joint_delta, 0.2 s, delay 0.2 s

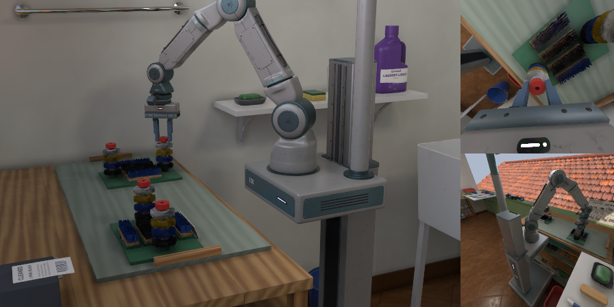R joints 47 23 -1 110 0 46 -105, 369 -347 1020, 0 -1 -100, 83 -56 0, 33. Torso joints 574. Base. Camera 896 1451 1465, -38 -89 -26, -92 40 -2

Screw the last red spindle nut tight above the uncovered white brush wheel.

R406503385501565499968468
